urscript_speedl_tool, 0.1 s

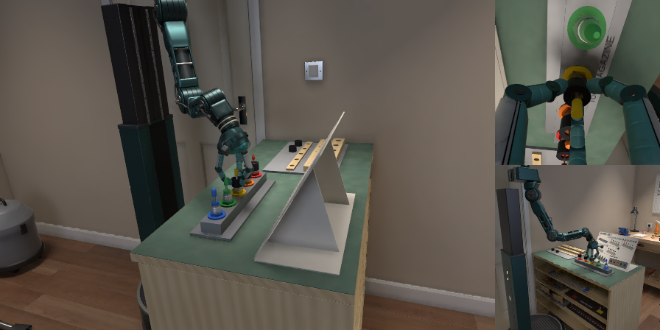R -58 384 966, 0 100 0, -75 0 66, 28, tips 0 -22 151, 19 11 151, -19 11 152. Base. Camera 1332, -2 33 94, 100 7 0

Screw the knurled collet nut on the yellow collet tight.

speedl(in_tool([0.000, -0.005, -0.004, 0.03, -0.01, 0.22]), a=5)
rq_move(233)
set_thumb([0.000, 0.000, 0.000])
set_index([0.000, 0.000, 0.000])
set_middle([0.000, 0.000, 0.000])
set_base([0.000, 0.000, 0.00])
